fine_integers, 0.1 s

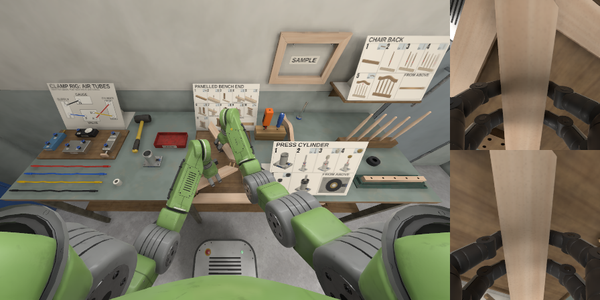R 631 1 95, 15 9 -99, -49 87 0, 37, tips 19 -25 146, 18 28 146, -18 27 146, -18 -26 146. L 439 61 94, 7 -13 -99, 87 49 -1, 37, tips 18 25 146, 18 -27 146, -18 -28 146, -18 25 145. Base. Head 0 54. Camera 107 0 784, 58 0 -81, 0 -100 0
63102,102,9524,-7463,28791,676,3679,1862,-2527,14562,1842,2752,14558,-1842,2738,14588,-1842,-2550,14551,43930,6094,9359,15255,26011,-1190,3678,1819,2538,14596,1842,-2740,14593,-1842,-2759,14630,-1842,2511,14504,0,0,0,11,9436

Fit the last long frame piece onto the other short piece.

62898,272,9546,-7446,28775,666,2191,1851,894,12861,1842,-2056,11882,-1842,-2158,11813,-1842,2113,11881,43938,6256,9375,15259,25997,-1281,2185,1817,-879,13084,1842,2243,11595,-1942,2348,11826,-1842,-2181,11507,-6,1,2,22,9434
